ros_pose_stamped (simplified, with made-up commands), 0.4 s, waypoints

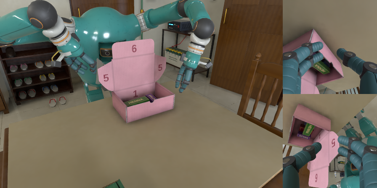R 489 -230 237, -29 47 -83, -83 -56 -4, 29, tips 0 -24 146, 12 22 147, -12 23 147. L 625 104 148, -9 -26 -96, 84 -54 7, 24, tips 0 21 145, 12 -20 147, -12 -20 147. Base. Camera 1155 -372 475, -78 43 -46, 48 88 0
right_pose: {position: {x: 0.4887, y: -0.2296, z: 0.2370}, orientation: {x: -0.849, y: 0.443, z: 0.247, w: 0.150}}
right_gripper: {position: 0.0295}
right_thumb: {thumb_x: 0.0000, thumb_y: -0.0241, thumb_z: 0.1457}
right_index: {index_x: 0.0115, index_y: 0.0224, index_z: 0.1470}
right_middle: {middle_x: -0.0115, middle_y: 0.0225, middle_z: 0.1471}
left_pose: {position: {x: 0.6249, y: 0.1037, z: 0.1476}, orientation: {x: 0.871, y: 0.473, z: -0.100, w: 0.093}}
left_gripper: {position: 0.0243}
left_thumb: {thumb_x: 0.0000, thumb_y: 0.0213, thumb_z: 0.1452}
left_index: {index_x: 0.0115, index_y: -0.0203, index_z: 0.1469}
left_middle: {middle_x: -0.0115, middle_y: -0.0199, middle_z: 0.1467}
base: {forward: 0.0000, left: 0.0000, turn_left: 0.000}

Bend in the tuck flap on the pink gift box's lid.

right_pose: {position: {x: 0.4590, y: -0.2113, z: 0.2481}, orientation: {x: -0.754, y: 0.515, z: 0.349, w: 0.212}}
right_gripper: {position: 0.0239}
right_thumb: {thumb_x: 0.0000, thumb_y: -0.0214, thumb_z: 0.1457}
right_index: {index_x: 0.0115, index_y: 0.0196, index_z: 0.1470}
right_middle: {middle_x: -0.0115, middle_y: 0.0197, middle_z: 0.1471}
left_pose: {position: {x: 0.5953, y: 0.0313, z: 0.1414}, orientation: {x: 0.795, y: 0.584, z: -0.139, w: 0.091}}
left_gripper: {position: 0.0246}
left_thumb: {thumb_x: 0.0000, thumb_y: 0.0211, thumb_z: 0.1450}
left_index: {index_x: 0.0115, index_y: -0.0202, index_z: 0.1469}
left_middle: {middle_x: -0.0115, middle_y: -0.0198, middle_z: 0.1467}
